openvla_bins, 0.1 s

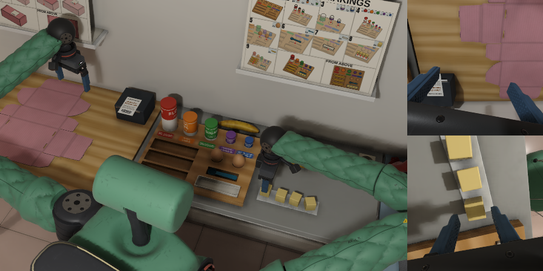R 214 158 1630, -1 68 73, -36 68 -64, 51. L -452 -187 1700, -1 68 73, -85 -39 35, 110. Camera 1359, 1 -68 -73

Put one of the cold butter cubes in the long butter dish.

128 129 129 128 128 128 118 128 128 128 128 128 128 255
